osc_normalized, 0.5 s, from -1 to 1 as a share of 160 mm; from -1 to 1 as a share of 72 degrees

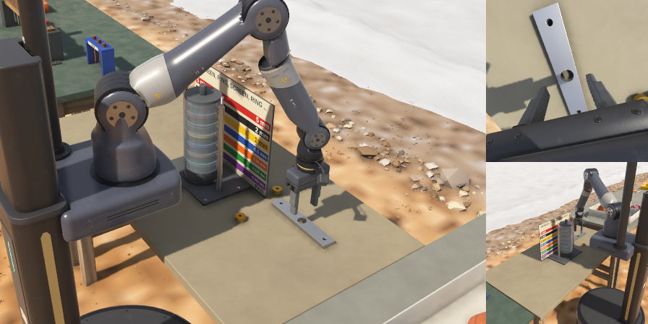R 483 -182 65, 1 0 -100, -100 1 -1, 60. Base. Camera -413 -1075 975, 51 67 -53, 81 -58 5

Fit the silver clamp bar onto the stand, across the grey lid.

[0.002, 0.011, -0.260, 0.000, 0.000, 0.000, -0.09, 0.000, 0.000, 0.000]
